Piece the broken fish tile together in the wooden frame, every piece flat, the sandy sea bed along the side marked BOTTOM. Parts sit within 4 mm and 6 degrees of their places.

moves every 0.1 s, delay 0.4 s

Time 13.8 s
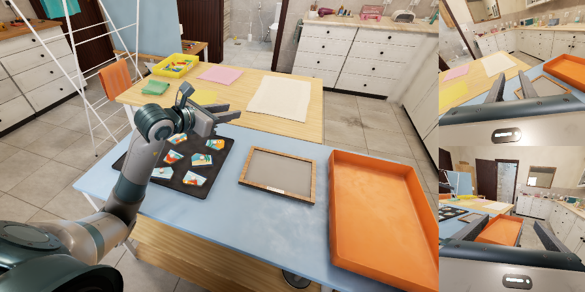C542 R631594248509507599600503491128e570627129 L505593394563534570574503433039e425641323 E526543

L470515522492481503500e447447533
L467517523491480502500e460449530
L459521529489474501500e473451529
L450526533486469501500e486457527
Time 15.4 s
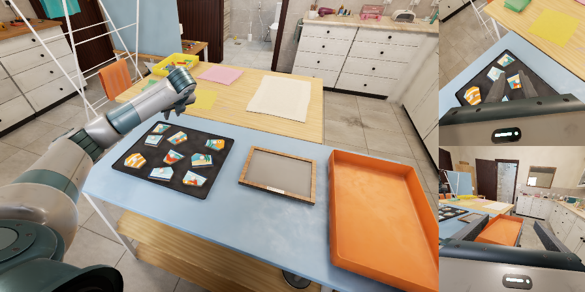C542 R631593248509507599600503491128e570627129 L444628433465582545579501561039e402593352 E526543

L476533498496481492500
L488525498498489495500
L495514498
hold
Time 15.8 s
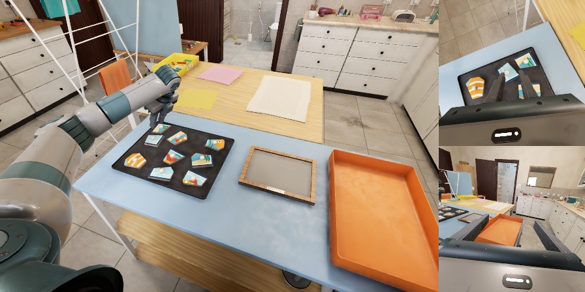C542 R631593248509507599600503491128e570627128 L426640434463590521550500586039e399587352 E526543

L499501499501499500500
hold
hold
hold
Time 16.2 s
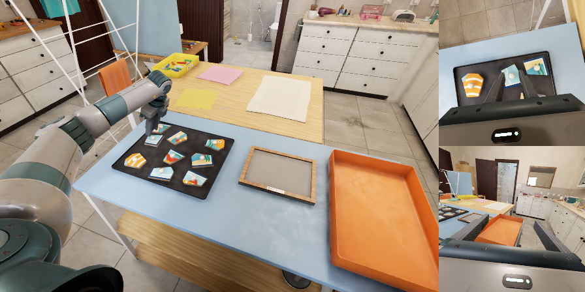C542 R631593248509507599600503491128e570627128 L422648433466593514538500592039e400589352 E526543

L499507498
L498515497
L497519497
L498517498
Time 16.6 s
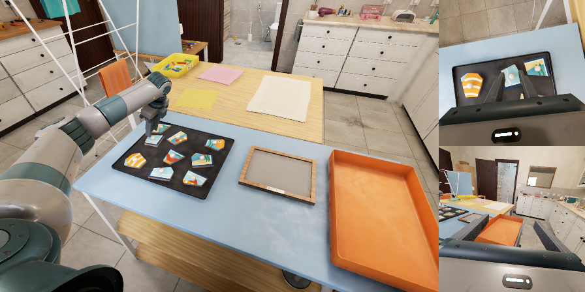C542 R631593248509507599600503491128e570627128 L421649433466593514538500593039e400589352 E526543

L499512499
L500508499
L501504499
L501502499
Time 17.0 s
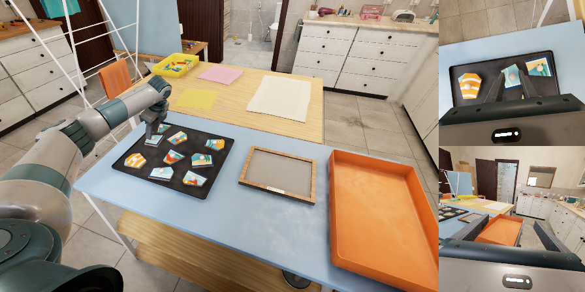C542 R631593248509507599600503491128e570627128 L421654433466593514538500593039e399591351 E526543

hold
L500500499500500500462
hold
hold
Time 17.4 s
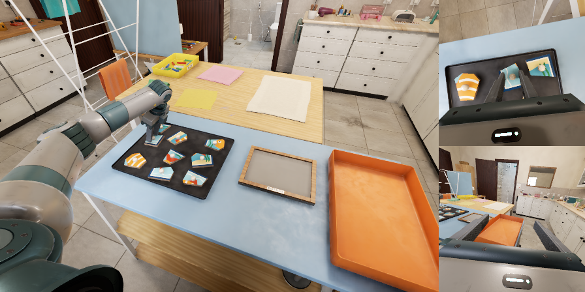C542 R631593248509507599600503491128e570627128 L421656433466593514538500593039e400592351 E526543

hold
hold
hold
hold
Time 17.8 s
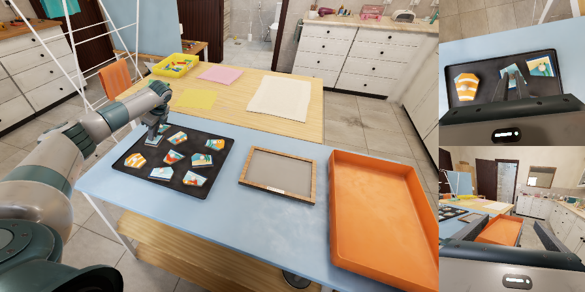C542 R631593248509507599600503491128e570627128 L421656433466593514538500593018e400592351 E526543

hold
L500498499
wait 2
L501488499500502500500
L502478498500506500500
L509468497500514500500
L516465494500523500500
L529469491500531500500
L540477489500535500500
L549486487500538500500
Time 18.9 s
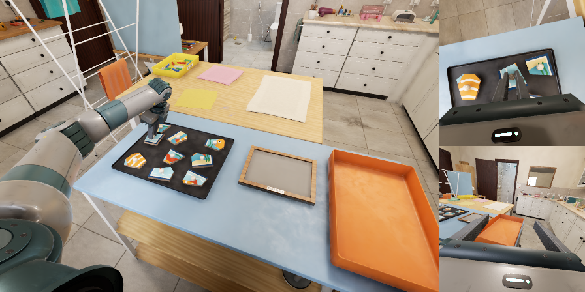C542 R631593248509507599600503491128e570627128 L422651433466593516543500590018e398590350 E526543

L553492486499539500500
L554496486499539500500
L555498485499539499500
L555499485500539499500
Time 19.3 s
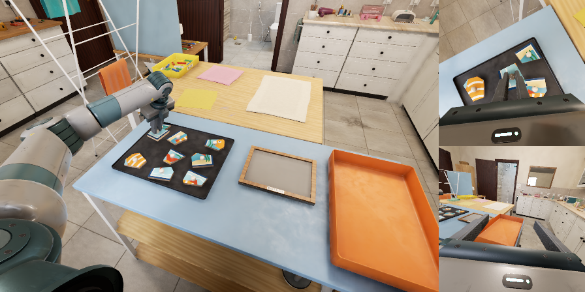C542 R631593248509507599600503491128e570627129 L433643430474593527572500570018e393587349 E526543

L555499485500540499500
L554499486500540499500
L555499486500540499500
L555499486500539499500
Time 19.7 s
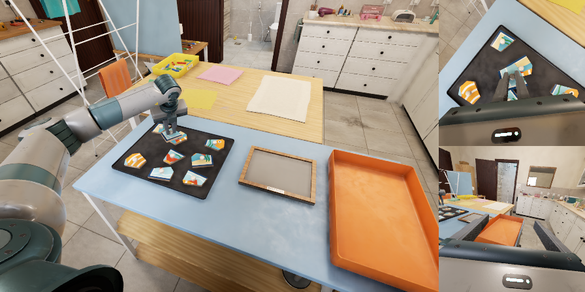C542 R631593248509507599600503491128e570627129 L450643426487593535594500533018e393587348 E526543

L555499485500539500500
L555499485500539500500
L555498486500540499500
L554498486500540499500
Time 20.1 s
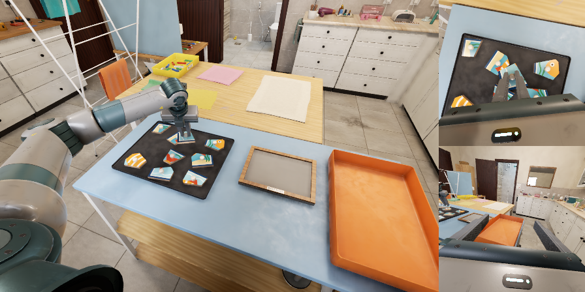C542 R631593248509507599600503491128e570627129 L467643421504593537600500490018e395588349 E526543

L554499486500540499500
L554499485500539499500
L555499486500539500500e529499513
L555498486500539500500
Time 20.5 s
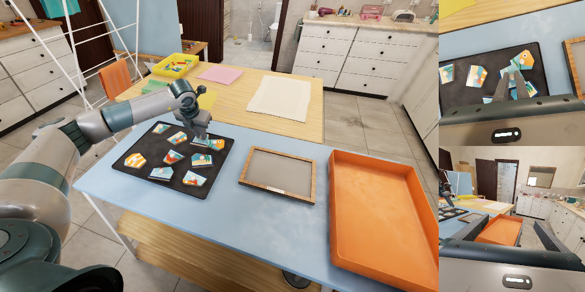C542 R631593248509507599600503491128e570627129 L484643417519593532586500449018e400589352 E526543

L555499486501540500500
L555498486501540499500
L554498486500540499500
L554498486500539499500
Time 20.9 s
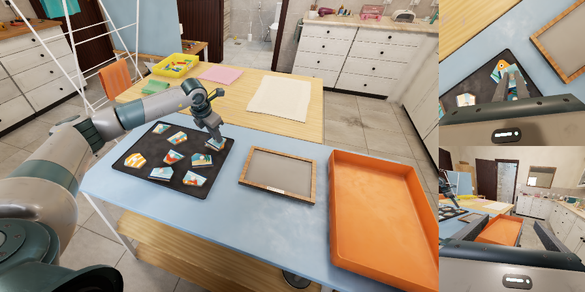C542 R631593248509507599600503491128e570627128 L502643413530593521557500418018e409589356 E526543

L554499486500539499500
L555500485501539500500
L553502485501539500500
L548506487501537500500
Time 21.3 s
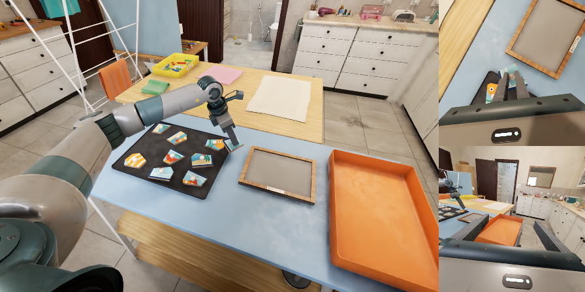C542 R631593248509507599600503491128e570627128 L519643409537593506517500401018e422589360 E526543

L540512489500532499500
L528516492500524499500
L516518495500515500500
L507513497501508500500
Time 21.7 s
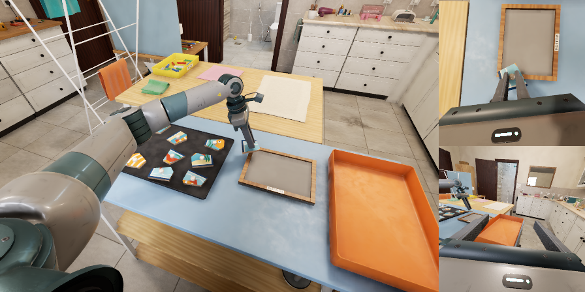C542 R630593248509507599600503491128e570627128 L536644404536593491475500403018e441588363 E526543

hold
L500503499
hold
hold
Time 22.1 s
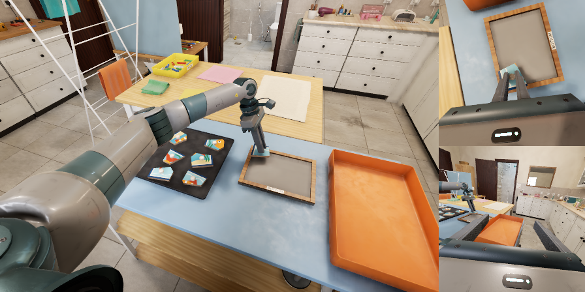C542 R630593248509507599600503491128e570627128 L543649402533593483455500411018e452588363 E526543

hold
hold
hold
hold
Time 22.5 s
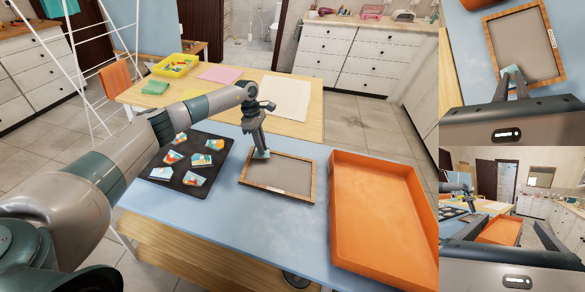C542 R630593248509507599600503491128e570627128 L543650402533593483454500411018e453589363 E526543

L498499500
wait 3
L499498499
hold
hold
L499501498
L500503496
L500505496
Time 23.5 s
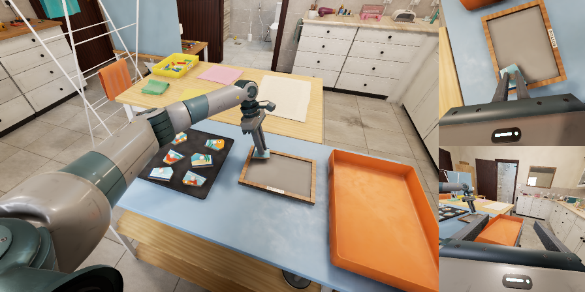C542 R630593248509507599600503491128e570627128 L543650402533593483454500411018e453589363 E526543

L500505497
L499505499
L499505499
L498505501
L498506502
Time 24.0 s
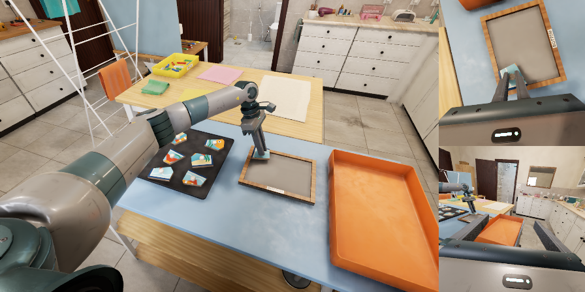C542 R630593248509507599600503491128e570627128 L543651402533593483454500411018e452590362 E526543

L498505502
L499504501
L499502500
hold
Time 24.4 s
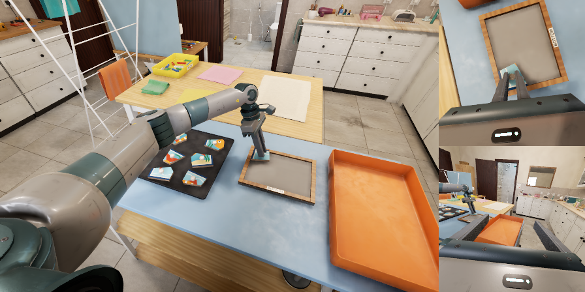C542 R630593248509507599600503491128e570627128 L543653402533593483454500411018e453591362 E526543

hold
hold
hold
L499500500500500500520
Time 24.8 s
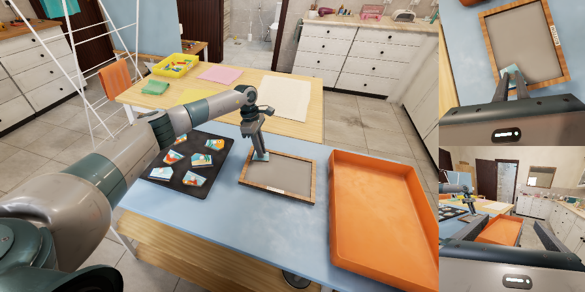C542 R630593248509507599600503491128e570627129 L543654402533593483454500411018e453591362 E526543

hold
L499499500
hold
L499494499
L499488499
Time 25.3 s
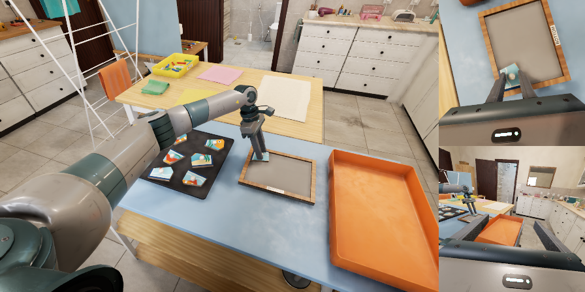C542 R630593248509507599600503491128e570627128 L543655402533593483454500411038e453591362 E526543

L496480499500496500500
L491475498500489500500
L482474496500480500500
L472478494500471500500
L464485492500465500500
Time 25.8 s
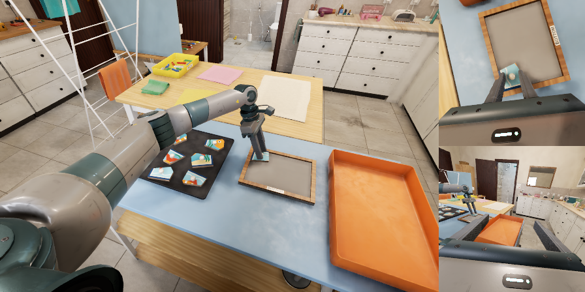C542 R630593248508507599600503491128e570627128 L543653402533593483454500411038e452590362 E526543

L459491491500462500500
L457495491500460501500
L456497491499460501500
L456498491499460501500
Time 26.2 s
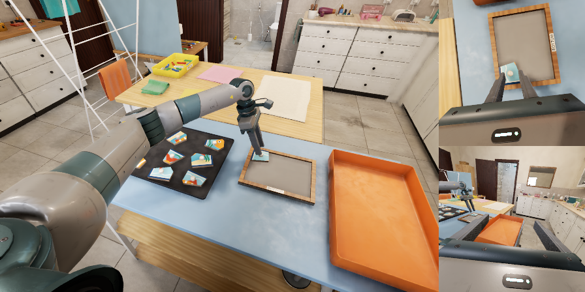C542 R630593248508507599600503491128e570627128 L537646401535593491475500403038e438589363 E526543

L456499490499460500500
L456499491499460500500
L456499490499460500500
L456499491499460501500
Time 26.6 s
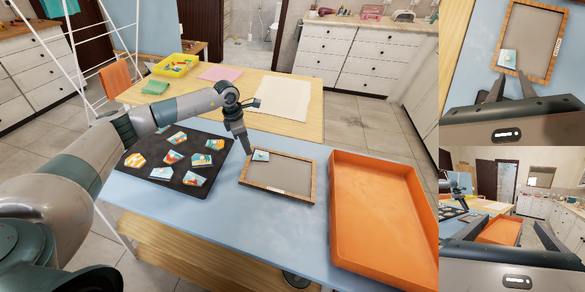C542 R631593248508507599600503491128e570627129 L524644399535593507518501402038e421590360 E526543

L456500491499460501500
L457499491499460501500
L457499491499460501500
L456499491499459501500
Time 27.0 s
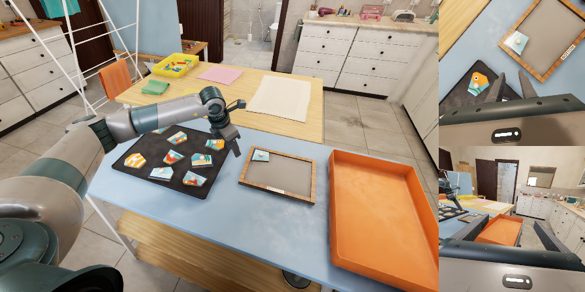C542 R631593248508507599600503491128e570627129 L510644396529593520558500418038e410591356 E526543

L456499491500459501500
L456500491500460501500
L456499491499460500500
L456499491499460500500
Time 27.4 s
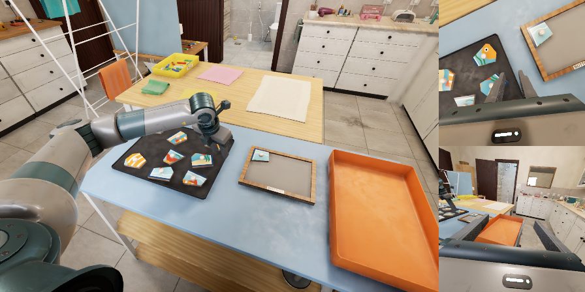C542 R631593248508507599600503491128e570627129 L497644394517594530587500450038e403592352 E526543

L456499491499460500500
L456499491499460501500
L457499491499460500500e489496495
L457499491499460500500e487488497
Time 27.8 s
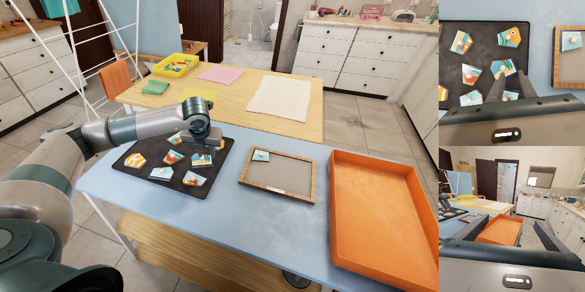C542 R631593248508507599600503491128e570627129 L483644391503594533600500492038e399593350 E526543

L456499491499460500500e484480498
L456499490499460500500e483480497
L456499491499460500500e483478497
L456501490499460500500e482483494
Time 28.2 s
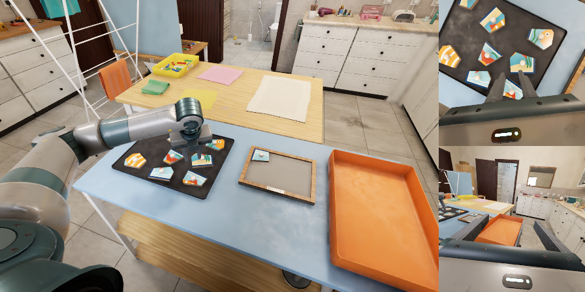C542 R631593248508507599600503491128e570627129 L469644389489595530594500535038e395592348 E526543

L456502491500460500500e482488492
L460506491500462500500e484496490
L466511492500465500500e487499491
L475515494500472500500
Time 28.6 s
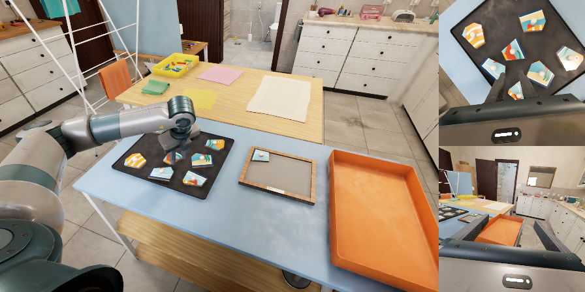C542 R631594248509507599600503491128e570627129 L456644386478595522570500572038e389586347 E526543

L483517496500481500500
L491514498500489500500
hold
hold
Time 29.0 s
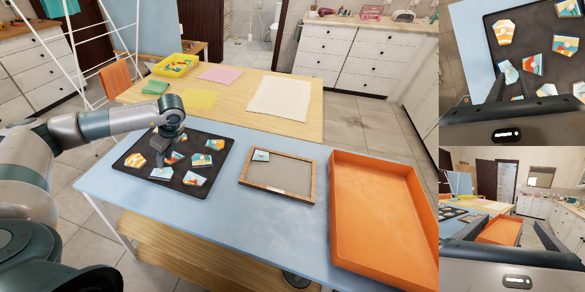C542 R631593248509507599600503491128e570627129 L444647384471595511535500594038e384585344 E526543

L500500499
hold
hold
hold
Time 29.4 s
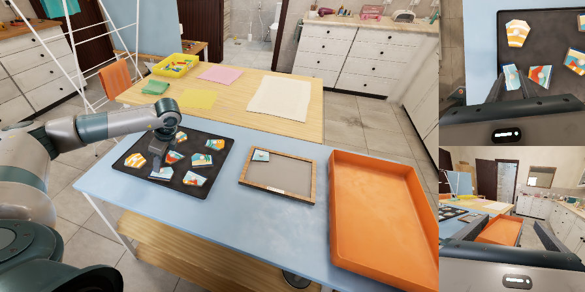C542 R631593248509507599600503491128e570627129 L440651383470595507522500597038e384586343 E526543

hold
L501499499
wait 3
L500504499
L500508498
L500512498
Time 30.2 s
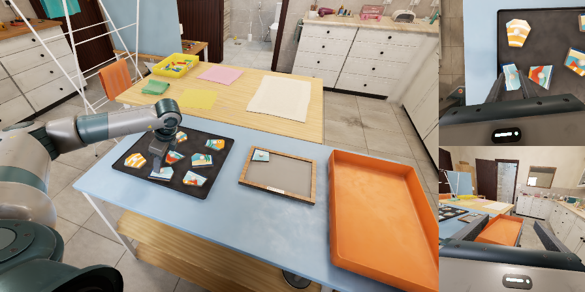C542 R631593248509507599600503491128e570627129 L441651383470595507522500597038e384586343 E526543

L500512498
L500510499
L500508499
hold
